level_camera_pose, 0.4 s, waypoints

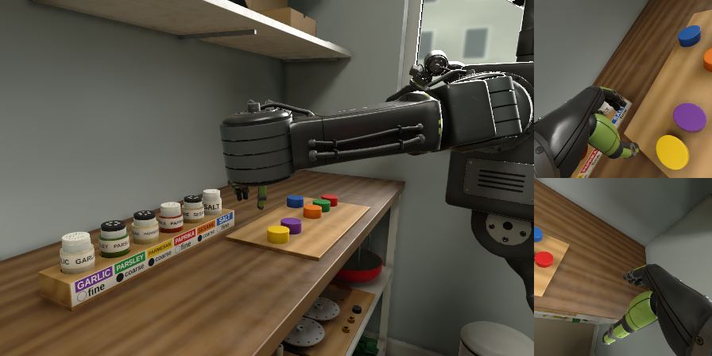R 427 78 1245, 1 100 0, -70 0 71, 96, tips 15 -12 123, 21 106 124, 4 106 125, -13 107 122, -28 104 102. L -33 234 864, -1 100 0, 53 1 -85, 71, tips 15 -4 124, 23 -90 125, 6 -90 126, -10 -40 65, -22 -40 58. Base. Camera 333, 0 21 98, 100 -2 0
R607519561501600500430500571096t500500500i500500500m500500500r500500500l500500500 L492559466499600500553501415071t500500500i500500500m500500500r500500500l500500500 B500500500

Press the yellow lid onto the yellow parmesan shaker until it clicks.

R607520561500600500430500571096 L506566459500600500552500415070i501500500l501500501
